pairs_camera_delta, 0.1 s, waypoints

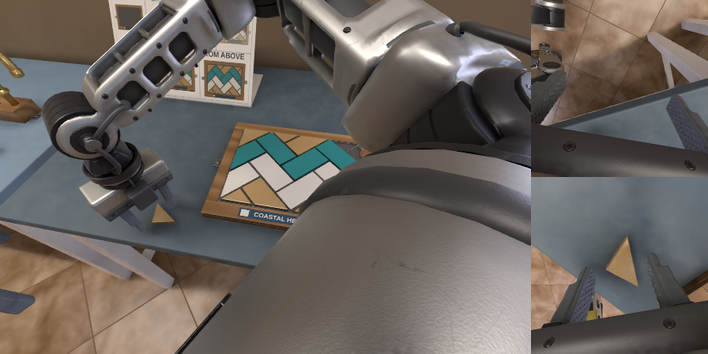R -210 67 422, 0 60 80, 67 -59 45, 56. L -344 120 293, 0 60 80, -73 -55 41, 110. Base. Head -49 53. Camera 405, 0 -61 -80

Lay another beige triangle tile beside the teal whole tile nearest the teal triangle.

R: position x=+2 y=+8 z=+7 rotation rx=+0.1 ry=-0.2 rz=-0.3 grip=-40 | L: position x=+0 y=+0 z=+0 rotation rx=+0.2 ry=-0.4 rz=-0.1 grip=+1 | base forward=+0 left=+0 turn_left=+0.0 | head pan=+0.3 tilt=+0.0
